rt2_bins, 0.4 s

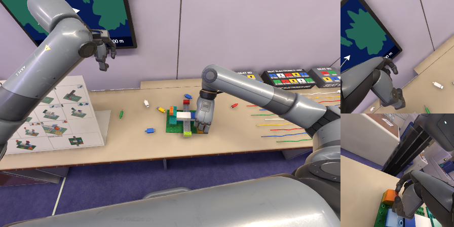R 390 -200 828, 0 0 -100, -91 42 0, 2, tips 17 33 107, 25 60 108, 6 44 75, -13 40 66. L 595 144 1041, 1 0 -100, -99 17 -1, 25, tips 17 -18 108, 27 -75 109, 6 -44 75, -13 -40 67. Base. Head -9 56. Camera 119 -10 1364, 55 -9 -83, -16 -99 0

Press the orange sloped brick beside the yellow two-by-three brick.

0 128 128 124 128 128 128 245 128 128 128 128 128 128 128 128 128 128 128 128 128 128 128 128 128 128 189 128 128 128 128 128 128 128 128 128 128 128 128 128 128 128 128 128
